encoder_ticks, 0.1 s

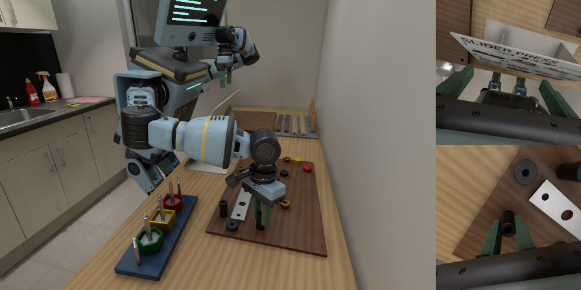R joints 110 63 -93 75 -90 83 -38, 537 -506 49, 1 0 -100, -76 65 -1, 23. L joints 134 25 -67 122 123 -104 106, 289 76 312, 0 0 -100, 0 -100 0, 110. Torso joints 433. Base. Camera 583 -1018 478, -28 88 -39, 96 29 -3
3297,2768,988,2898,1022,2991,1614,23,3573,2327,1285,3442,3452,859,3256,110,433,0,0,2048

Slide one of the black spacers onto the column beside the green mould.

3321,2788,1000,2917,1023,3024,1610,18,3574,2327,1285,3442,3452,859,3256,110,433,0,0,2048
